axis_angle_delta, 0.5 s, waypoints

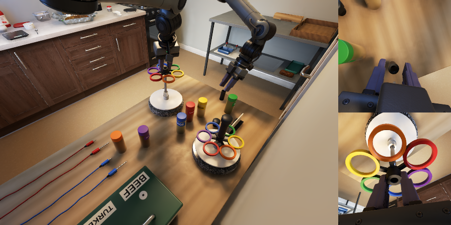R 269 48 226, -27 15 -95, -48 -88 0, 26. L 463 295 88, -21 -36 -91, -87 50 0, 36. Base. Camera 738 -401 579, -50 50 -70, 71 70 -1

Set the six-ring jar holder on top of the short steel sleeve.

right position: 0.0 -0.1 -4.4; gripper: 0.0
left position: 0.0 0.0 -0.2; rotation: 0.04 -0.44 0.90 0.2
base: 0.0 0.0 0.0
